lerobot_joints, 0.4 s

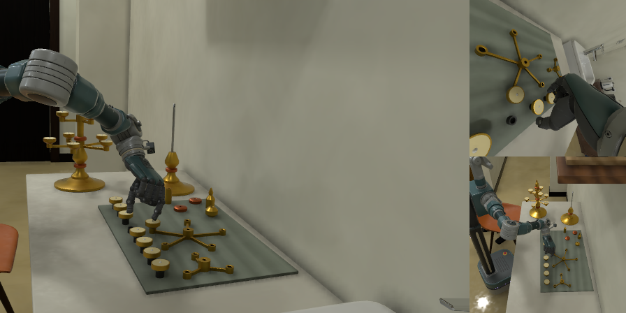R joints 34 103 -59 117 56 -90 104, 280 -544 83, -31 -4 -95, 10 -99 1, 42, tips 15 8 124, 15 85 125, 6 44 73, -10 42 64, -21 39 57. Torso joints 632. Base. Camera -601 -1403 495, 81 55 -20, 57 -82 7
{"j1.pos": 33.8, "j2.pos": 102.6, "j3.pos": -58.7, "j4.pos": 117.1, "j5.pos": 55.7, "j6.pos": -90.2, "j7.pos": 104.0, "grip.pos": 43, "thumb_x.pos": 14.8, "thumb_y.pos": 7.7, "thumb_z.pos": 124.2, "index_x.pos": 15.1, "index_y.pos": 85.0, "index_z.pos": 125.5, "middle_x.pos": 6.0, "middle_y.pos": 43.6, "middle_z.pos": 72.9, "ring_x.pos": -9.9, "ring_y.pos": 41.5, "ring_z.pos": 63.6, "little_x.pos": -21.4, "little_y.pos": 38.9, "little_z.pos": 56.9, "t1.pos": 632.2, "forward.pos": 0.0, "left.pos": 0.0, "turn_left.pos": 0.0}

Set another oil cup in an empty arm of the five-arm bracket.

{"j1.pos": 32.7, "j2.pos": 104.0, "j3.pos": -59.9, "j4.pos": 117.9, "j5.pos": 55.5, "j6.pos": -89.8, "j7.pos": 102.0, "grip.pos": 43, "thumb_x.pos": 14.7, "thumb_y.pos": 7.8, "thumb_z.pos": 124.3, "index_x.pos": 15.1, "index_y.pos": 85.5, "index_z.pos": 125.4, "middle_x.pos": 5.8, "middle_y.pos": 44.0, "middle_z.pos": 73.1, "ring_x.pos": -9.9, "ring_y.pos": 40.0, "ring_z.pos": 65.5, "little_x.pos": -20.7, "little_y.pos": 38.7, "little_z.pos": 59.7, "t1.pos": 632.2, "forward.pos": 0.0, "left.pos": 0.1, "turn_left.pos": 0.0}
